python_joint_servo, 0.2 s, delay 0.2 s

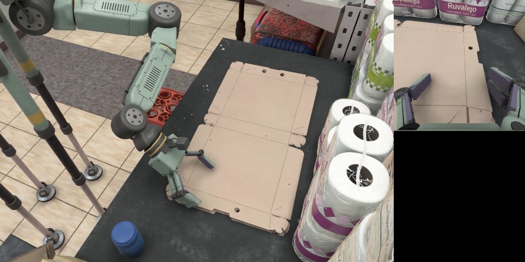R joints 16 78 100 113 -25 -79 86, 465 -567 17, 48 -59 -65, -72 -69 10, 113. Torso joints 578. Camera 319 -957 735, 22 60 -77, 91 -41 -6
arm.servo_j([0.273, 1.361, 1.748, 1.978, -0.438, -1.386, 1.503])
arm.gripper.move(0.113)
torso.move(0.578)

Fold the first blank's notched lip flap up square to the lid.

arm.servo_j([0.205, 1.324, 1.735, 2.011, -0.418, -1.300, 1.474])
arm.gripper.move(0.103)
